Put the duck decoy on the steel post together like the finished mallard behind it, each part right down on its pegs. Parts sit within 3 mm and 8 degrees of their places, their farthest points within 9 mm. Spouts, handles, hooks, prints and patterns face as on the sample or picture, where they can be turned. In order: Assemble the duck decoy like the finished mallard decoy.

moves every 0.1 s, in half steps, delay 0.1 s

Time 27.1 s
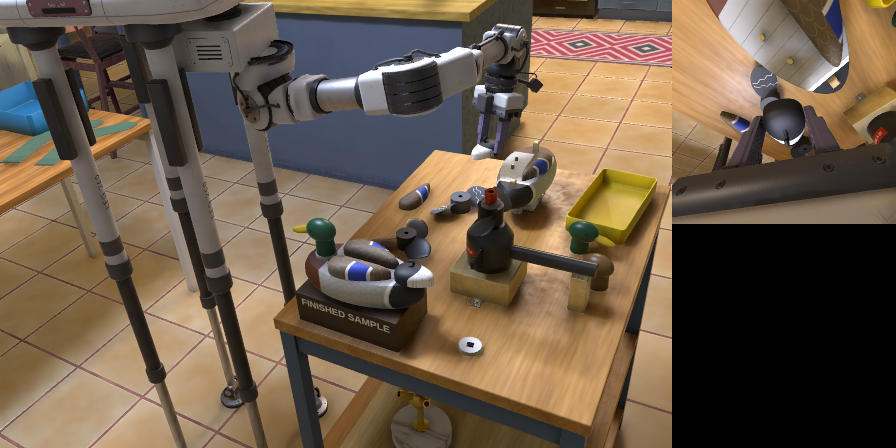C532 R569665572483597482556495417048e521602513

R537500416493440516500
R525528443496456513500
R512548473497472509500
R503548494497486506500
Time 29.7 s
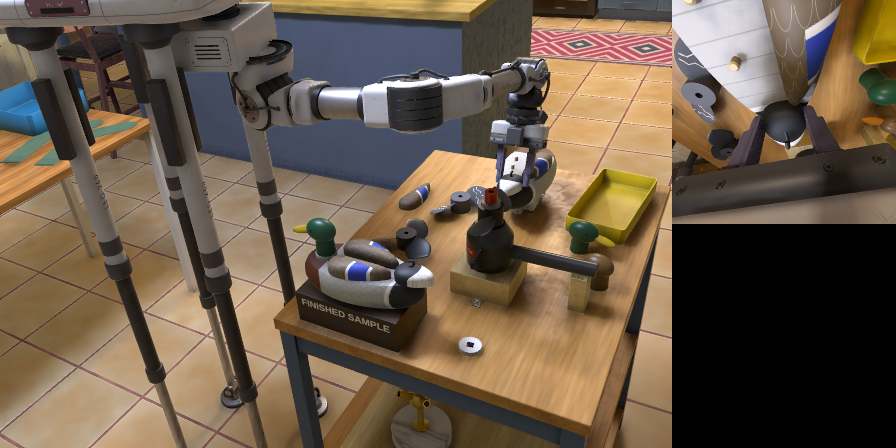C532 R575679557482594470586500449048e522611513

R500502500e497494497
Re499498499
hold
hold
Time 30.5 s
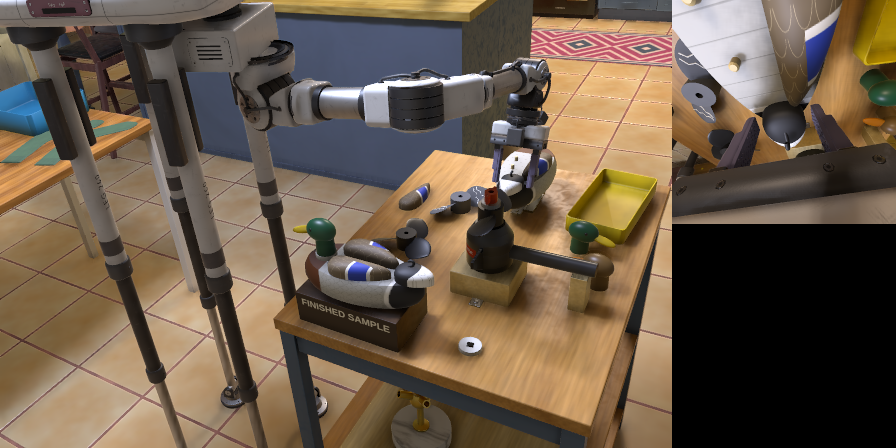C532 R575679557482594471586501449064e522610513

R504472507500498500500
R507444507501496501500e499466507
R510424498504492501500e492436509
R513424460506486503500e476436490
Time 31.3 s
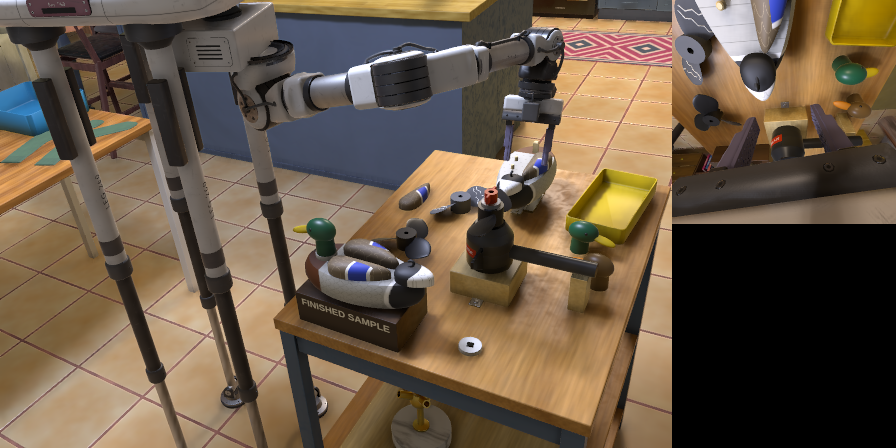C532 R580661541484595475594507466064e513599506

R506508375513460504500e450514448
R497508374514456505500e445514450
R487510376516454504500e443516450
R475510379514454503500e433516449
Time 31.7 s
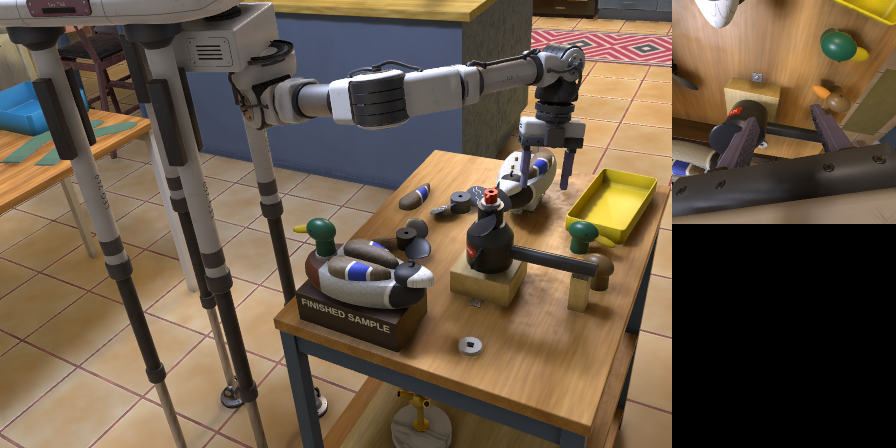C532 R581662515487597481599512496064e502602495

R463508383514452503500e430516452
R449508389513450501500e419516452
R437510395514452500500e413516455
R425508402514452500500e406512459
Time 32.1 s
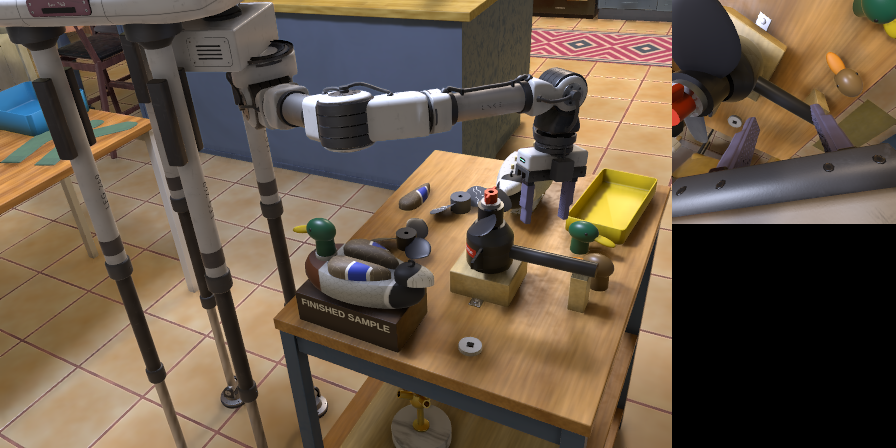C532 R572664491492599487594511531064e485605485

R416508411511454500500e402516463
R410508418510456498500e396516469
R404514424510458498500e395518476
R403530431510460498500e396522483
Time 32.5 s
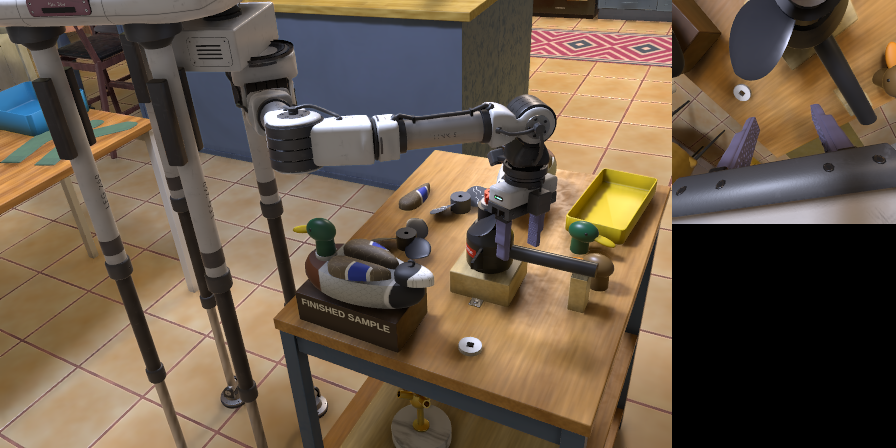C532 R554666472497600494579506560064e464609479

R410548438508464497500
R431568453507470498500
R456582471504476499500
R479582488503484500500e480542495
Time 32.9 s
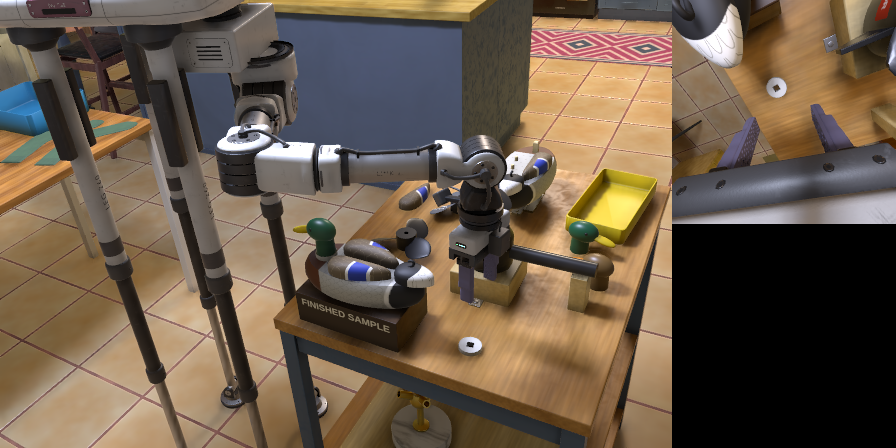C532 R537677461499600499563501578064e449617477

R491568494501490499500e493532499
R499546499e500520500
R500530500
R500514500
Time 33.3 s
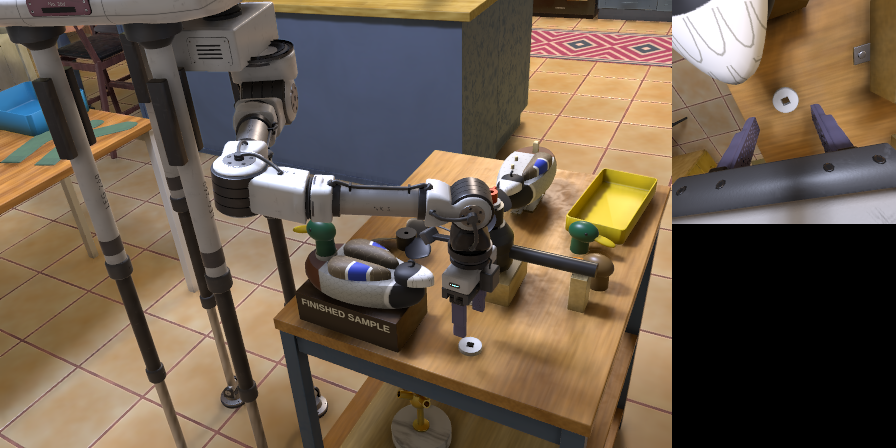C532 R536690460500600500558500582064e448623477

hold
hold
hold
R501514501
R501530504
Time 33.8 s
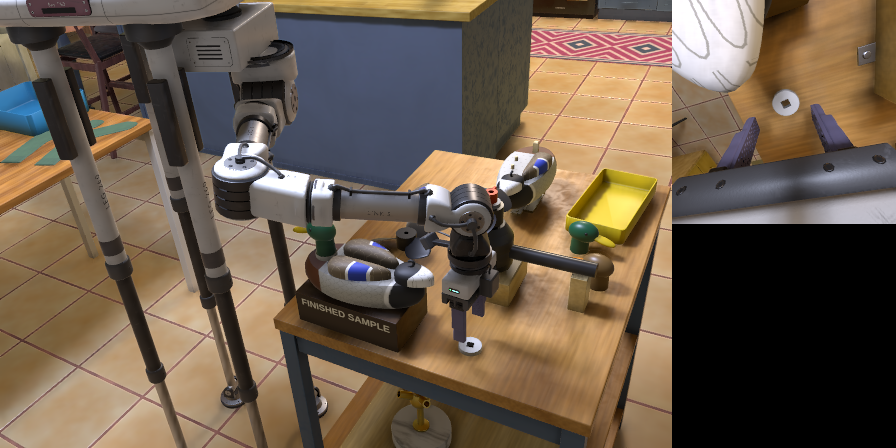C532 R536691460500600500558500582064e448623477

R501542504
R501542501
R500538500
R500532500
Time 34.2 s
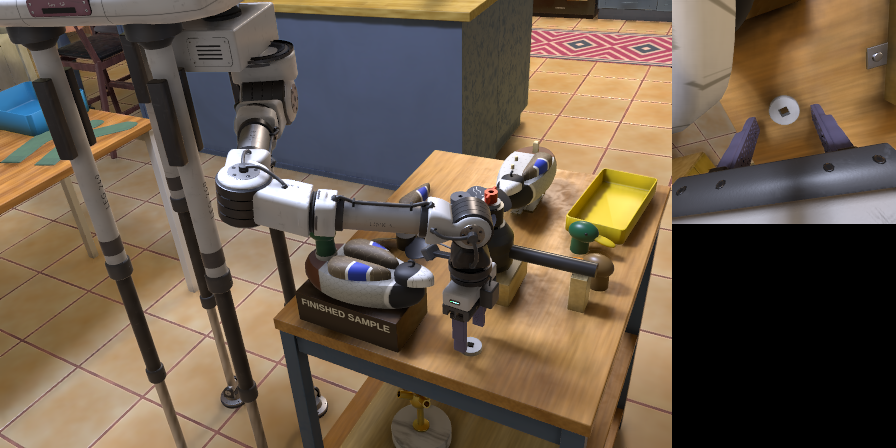C532 R536699460500600500558500582064e448628477

R501524501
R500516500
R500508500
hold
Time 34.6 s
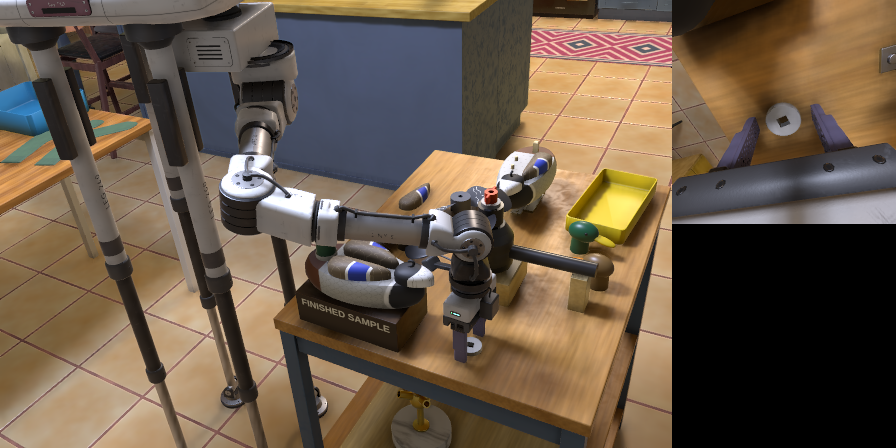C532 R536704460500600500558500582064e449630477

R499500501501500501460
R499500501501500501460
R500500500500498500460
R500500500497498500460
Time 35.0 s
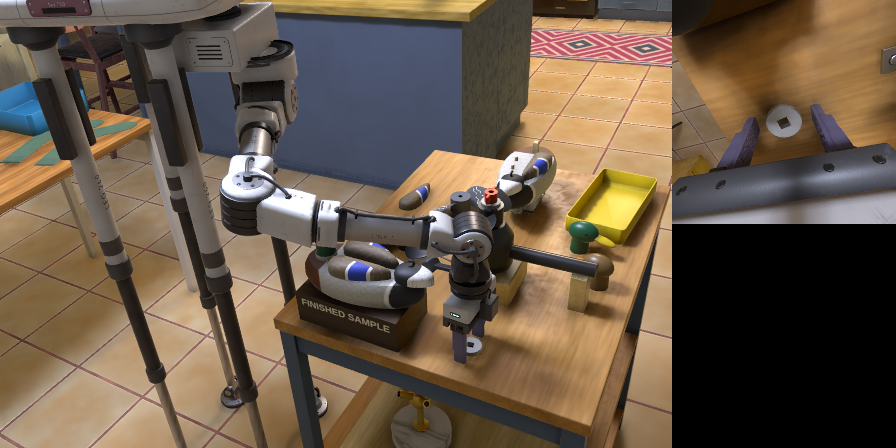C532 R536704460500600501558499582051e449631477

R500500500499500501460e500494500
R500500500500500500490e504490499
R501500499500500500490e500496500
R500500500500500500490
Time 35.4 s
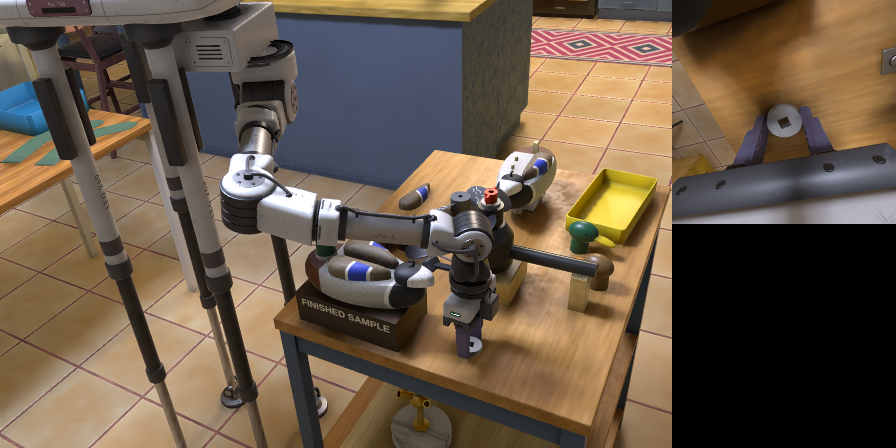C532 R536704460500600500557500582040e449629477

hold
hold
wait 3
R500488500
R501470499
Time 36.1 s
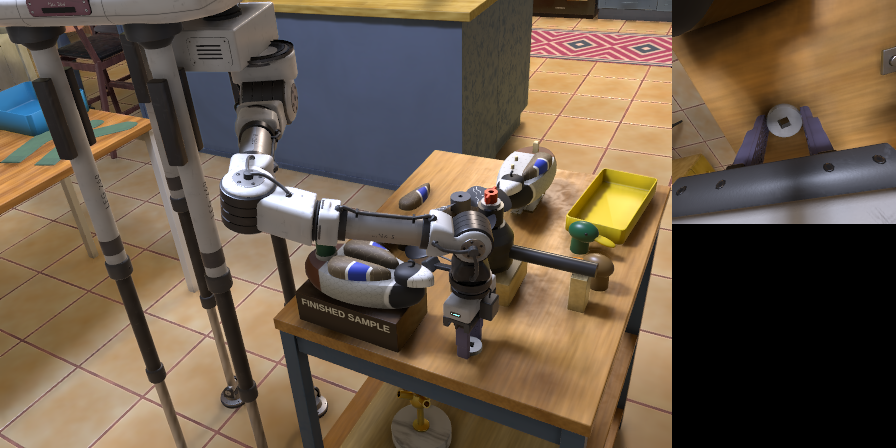C532 R536704460500600500557500582040e449630477

R500440497
R500414500e494452497
R503390503500502500500
R511380508
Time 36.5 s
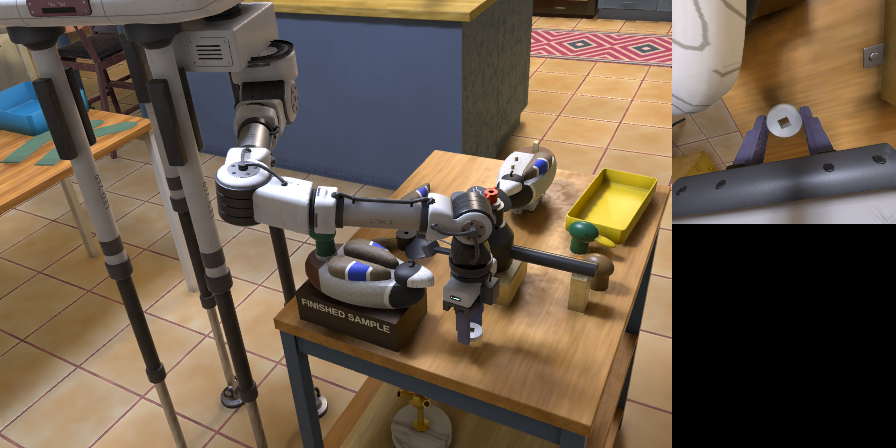C532 R536690460500600500557500582040e448621477

R533388526e528444502
R559408549501502501500e554448505
R580436567500504500500e574462507
R592462578e586476511
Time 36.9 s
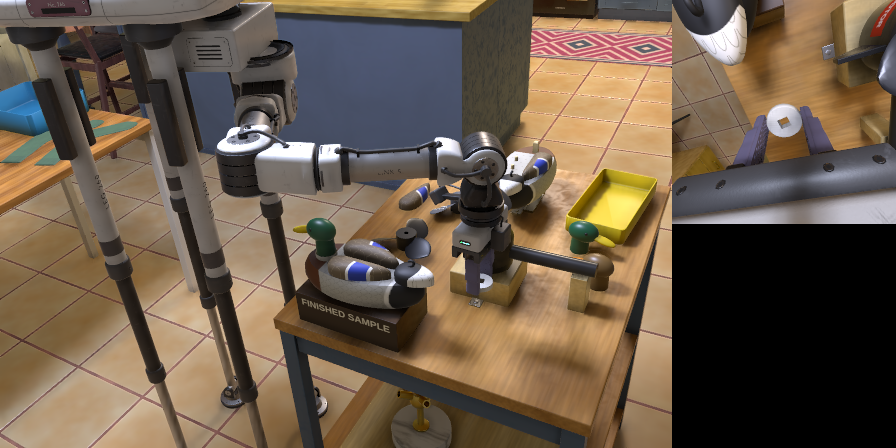C532 R544668467500600500559500581040e458611478

R598478583500504500500e594488515
R595486586e595494520
R591490590501504499500e588494524
R585492596500504497500e591494530
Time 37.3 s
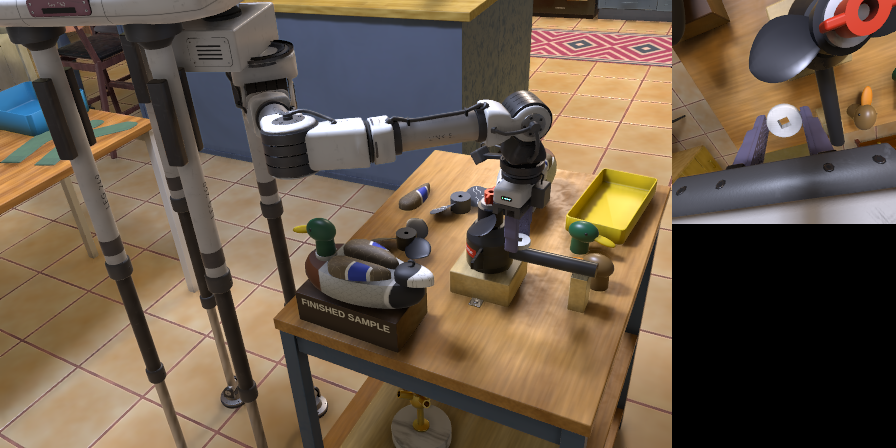C532 R562664483499600500560500580040e473609480

R581490601499504499500e588492535
R575490606500504500500e584494540
R568490611500504500500e583494544
R561490615501504499500e576494545
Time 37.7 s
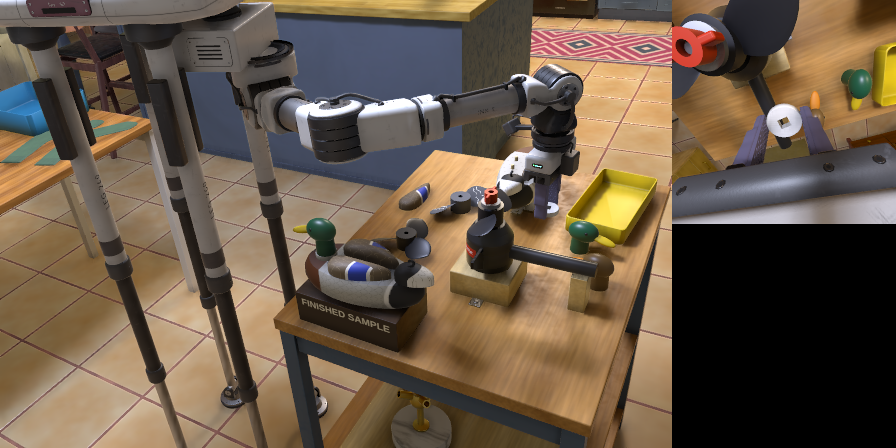C532 R579661503500600500563500578040e491607487

R554488617501504499500e570490548
R547490618500504500500e569492553
R540490622499504499500e565494554
R535490625499504499500e562496557
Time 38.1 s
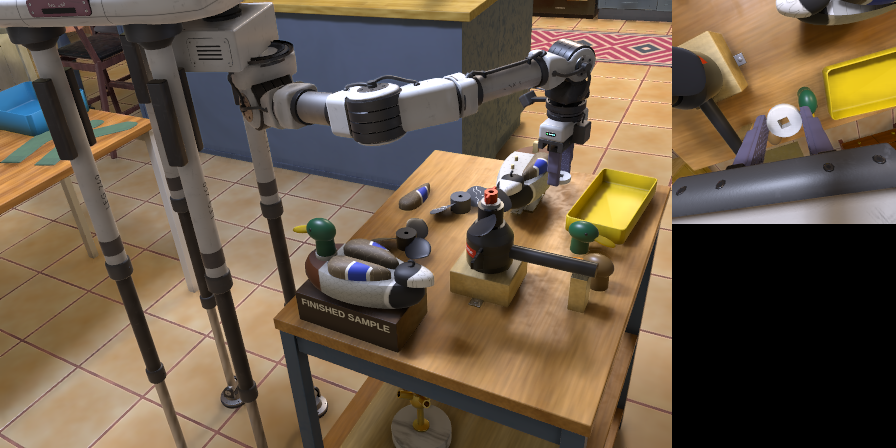C532 R592659531499600500565500576040e510605501

R528490627501504499500e558494558
R522490627501504499500e555494561
R513490627500504500500e548490563
R509490629500504500500e548492569
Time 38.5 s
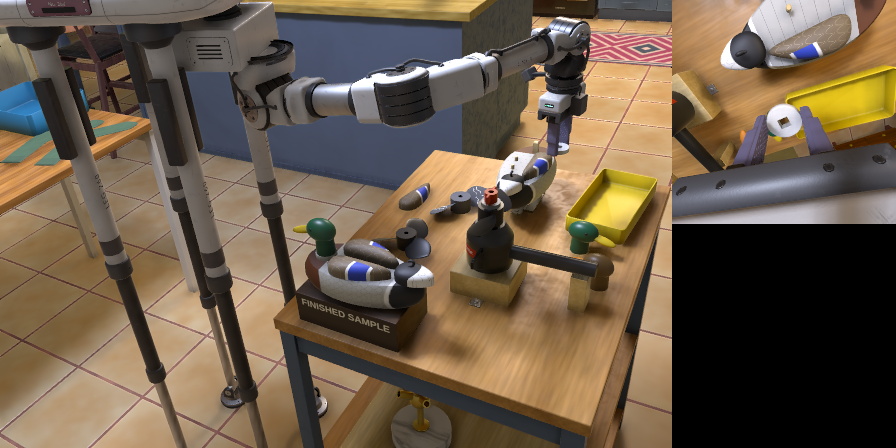C532 R597657557500600500568500574040e521604514

R505492630e544492570
R502500627500502500500e541500570
R499522610500502500500e536510563
R499544591e529524550
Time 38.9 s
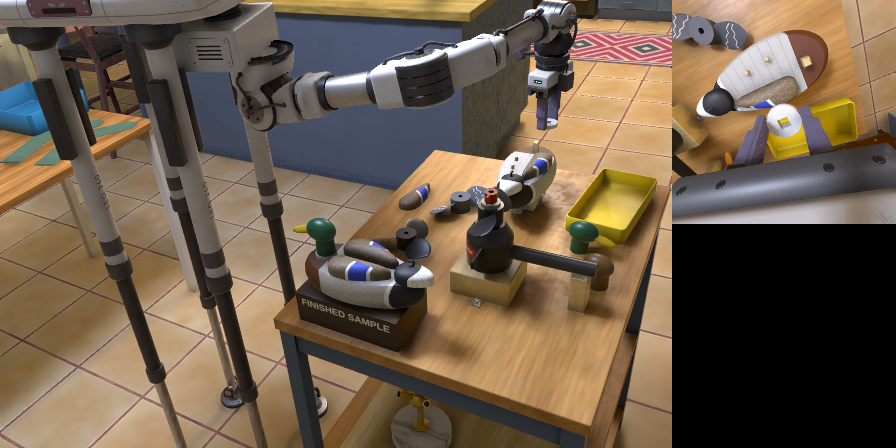C532 R598656584500600500569501572040e530604528

R499558555501502499500e519526529
R499560524
R500546503
R500528500
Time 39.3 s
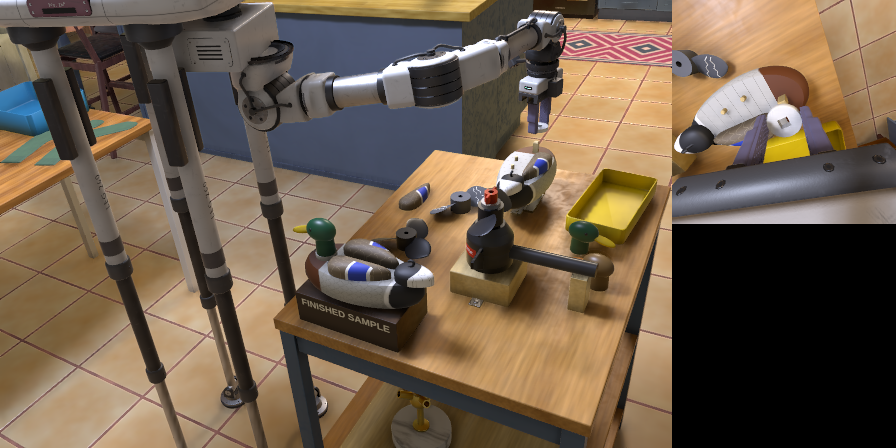C532 R598668594500600500570500571040e533609532

R500514500
hold
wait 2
R499502499
R494504500
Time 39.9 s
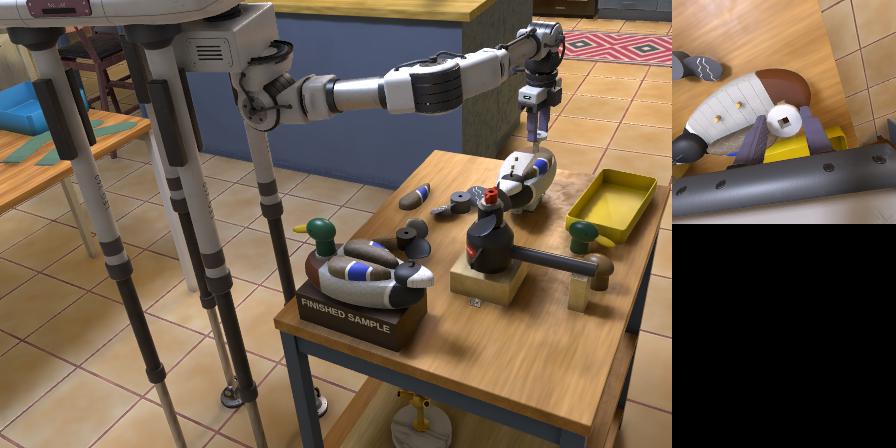C532 R598670594500600500570500571040e533610532

R494506500
R497506500
R500506500
R500508500
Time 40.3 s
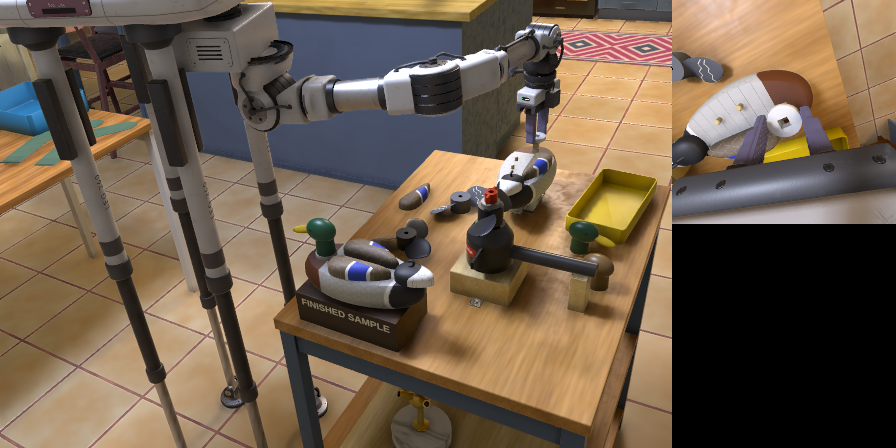C532 R598672594500600500570500571040e533611531

R499508501
R499508501
R500506500
R500508500
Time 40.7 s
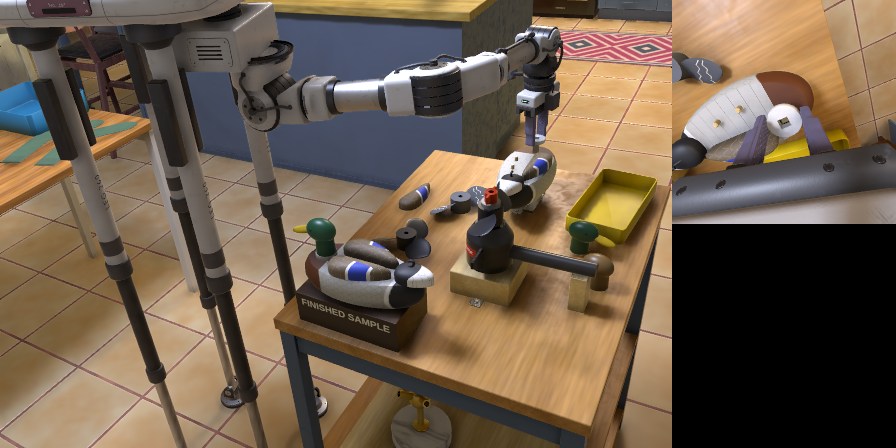C532 R597673594500600500570500571040e533612531

R500508500
R500510500
R500510500
R500510500
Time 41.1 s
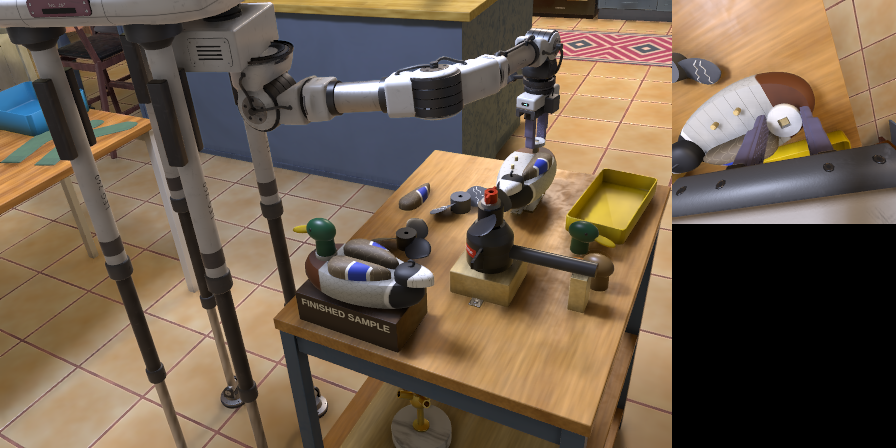C532 R597675594500600500570500571040e533613531

R500510500
R500510500
R500512500
R500512500
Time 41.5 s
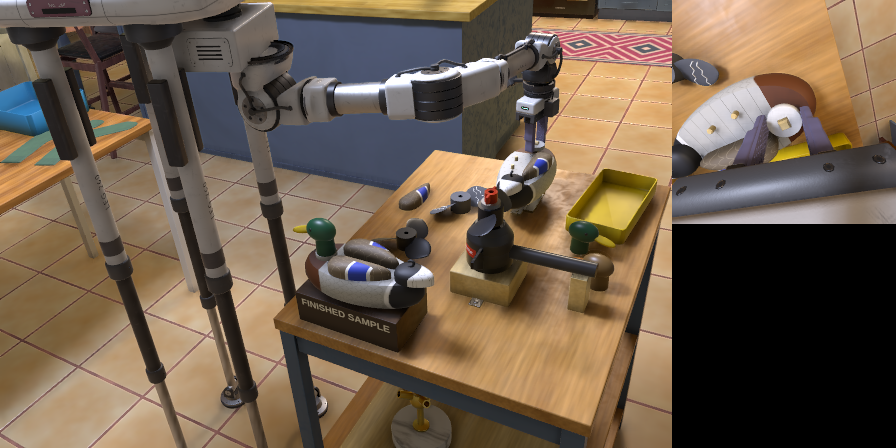C532 R597677594500600500570500571040e533614531

R500512500e500500500
R500510500e499500499
R500508500
hold
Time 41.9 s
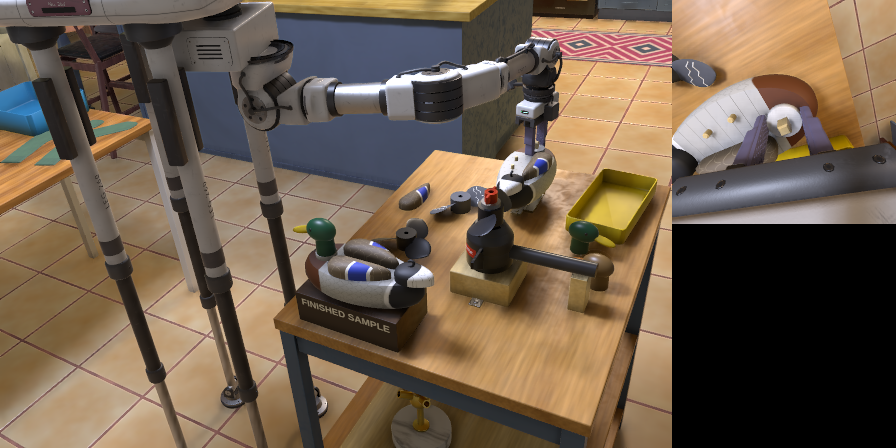C532 R597679594500600500570500571040e533615531

hold
R500500500500500500510
hold
hold
hold
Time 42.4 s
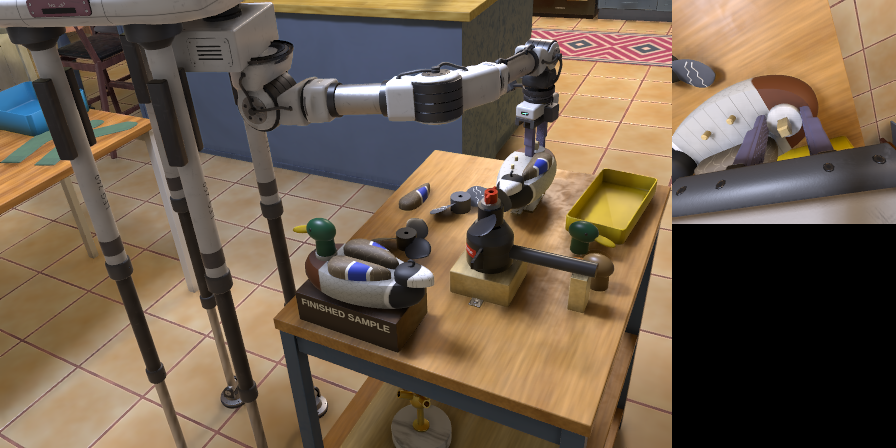C532 R597680594500600500570500571048e533615531

hold
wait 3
R500488500
R500472500
R496444499500494500500e494472494
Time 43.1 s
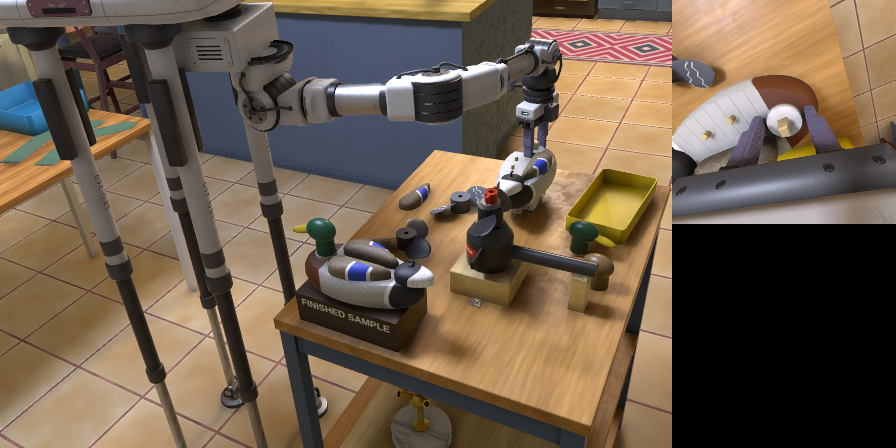C532 R598678594500600500570500571050e533614531

R484426499500484500515e490458490
R446434498500466500500e477462464
R407462496501450501500e467476443
R385490495501436501500e459492430
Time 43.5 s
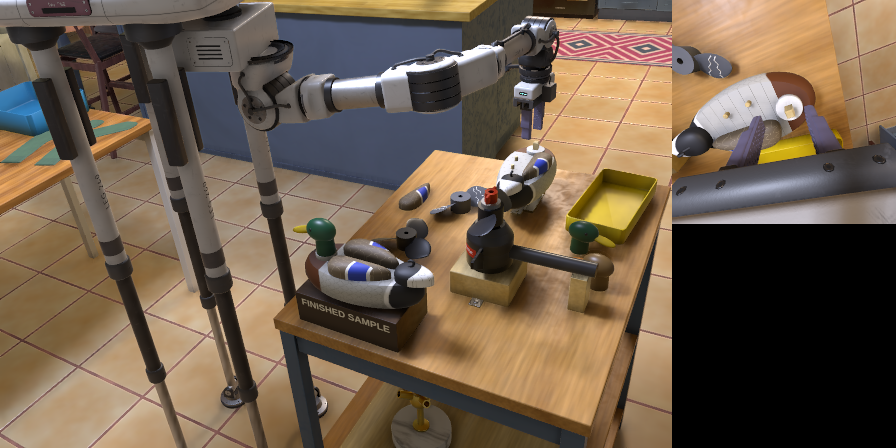C532 R590666594500600500557500582061e529607524

R380512495500428500500e462502438
R381522496500424500500e464510443
R384524496501422501500e467514451
R387522496500422503500e470516457
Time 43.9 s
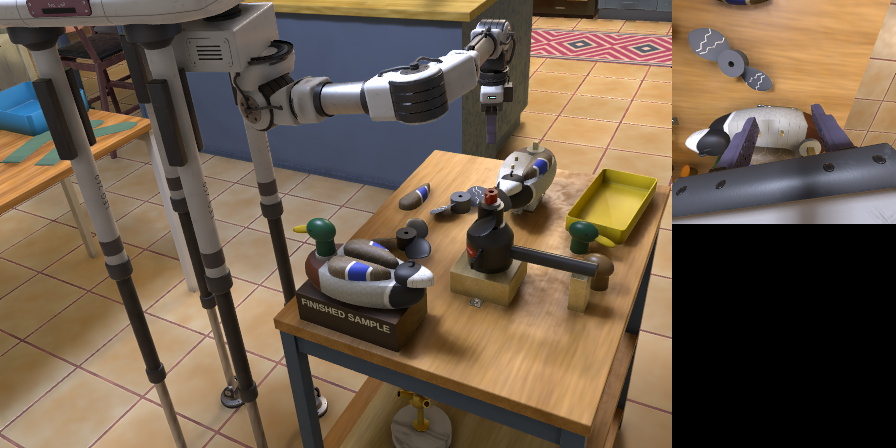C532 R568667592501600500516500599065e523607515

R387524496499422501500e471518461
R383528498500424500500e471516464
R383536498501426501500
R395548496501436501500
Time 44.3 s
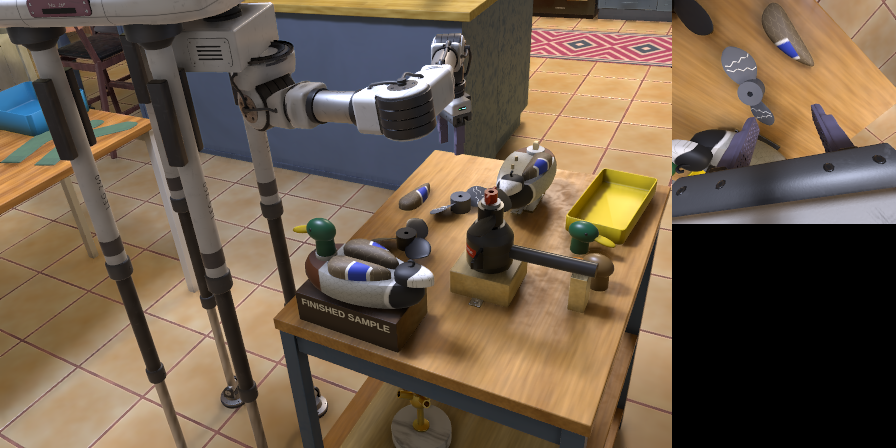C532 R541673592501600500455500589065e515611504

R417560497499450501500
R449564498499466501500
R477560500500480500500e501524499
R494546500501492501500
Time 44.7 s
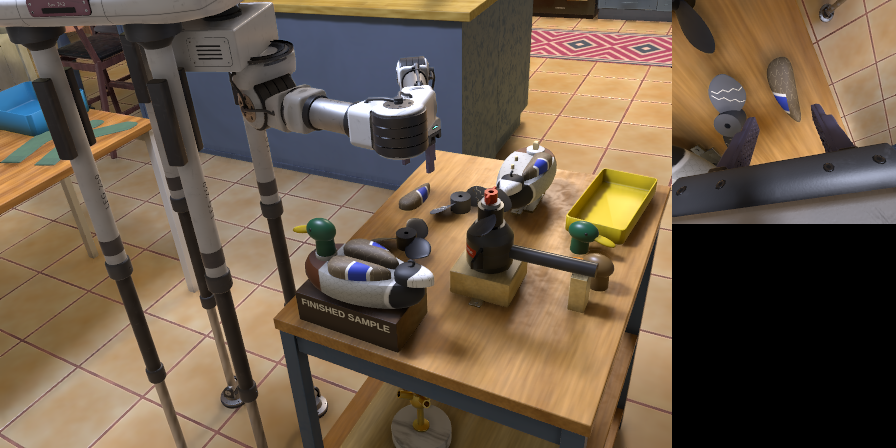C532 R527686591500600500429500570065e514618502

R497528500
R500514500500500500500
hold
hold
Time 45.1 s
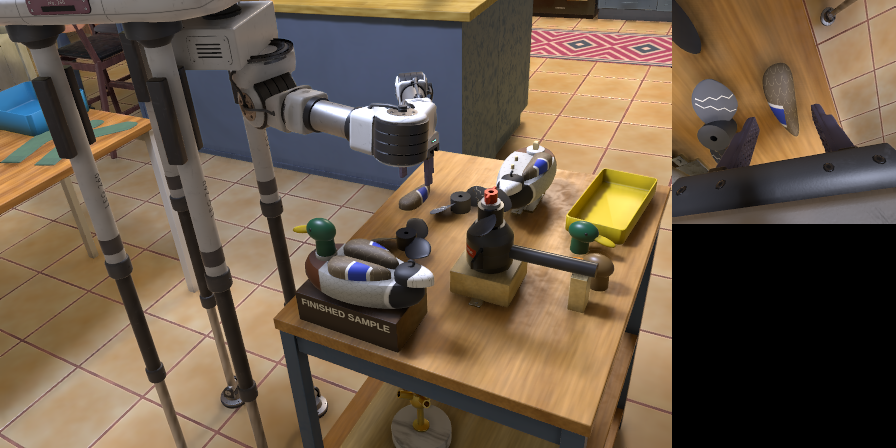C532 R526691591500600500427500569065e514620503

hold
R500514497500502500500
R497530494
R497540494500502500500
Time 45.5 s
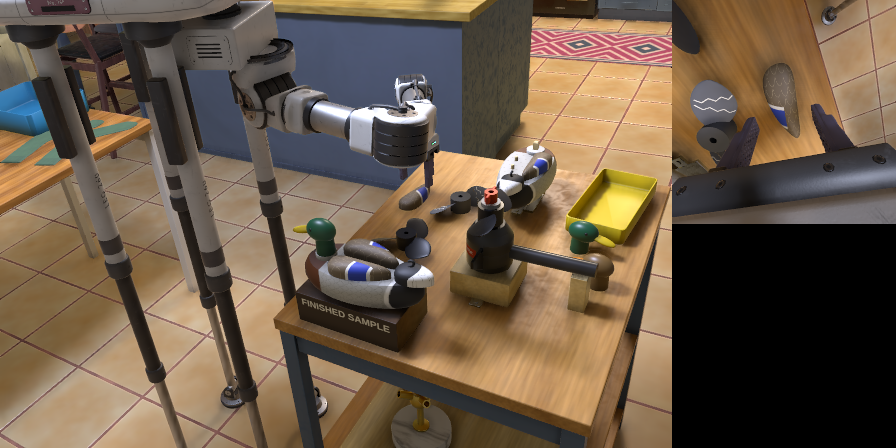C532 R526694590500600500428500569065e514622502

R499542496500502500500
R500538500
R500532500
R500524500
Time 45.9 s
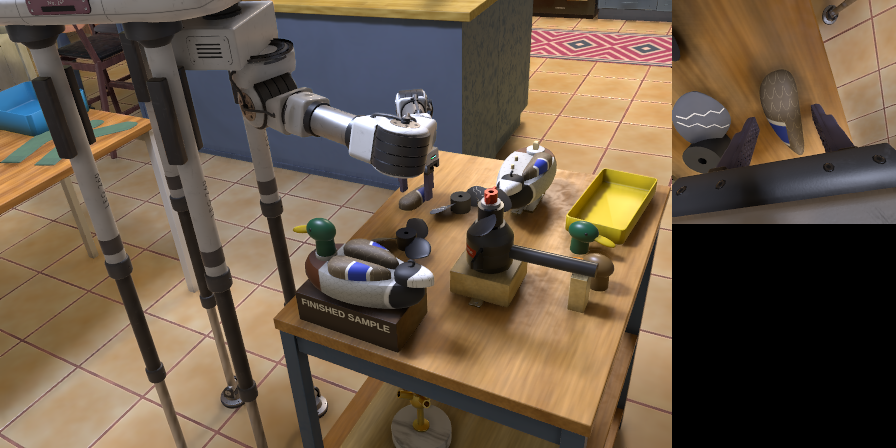C532 R526702590500600500428500570065e514626502

R500516500
hold
R500502500
R500500500500500500460
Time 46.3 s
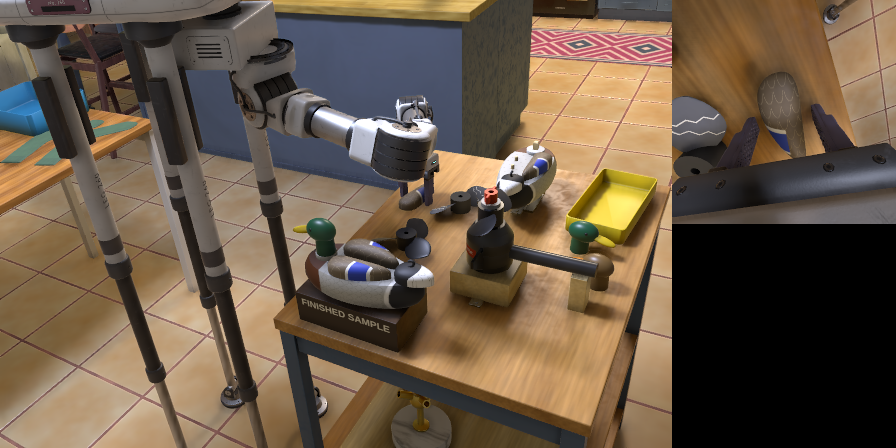C532 R526704590500600500428500570065e514627503

R500500500500500500460
R500500500500500500460
hold
R500500500500500500460
R500500500500500500460
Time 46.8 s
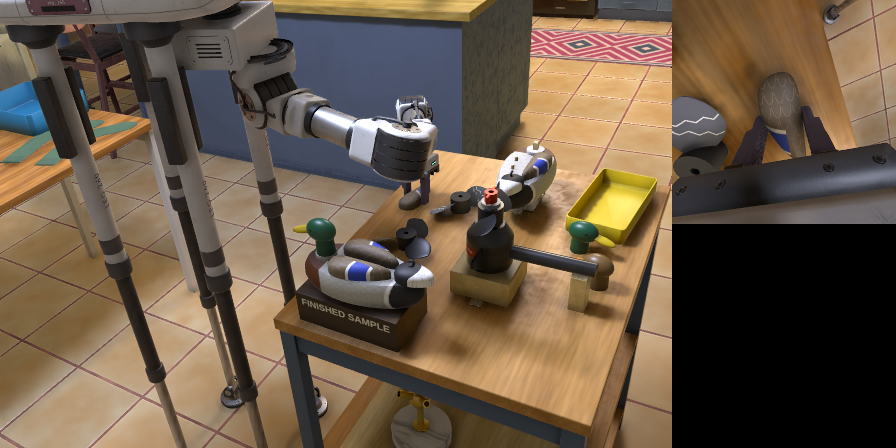C532 R526704590500600500428500570041e514627503

R500500500500500500490
R500500500500500500490
R500500500500500500490
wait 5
R500486500
R500470500500504500500
R504444499500520500500
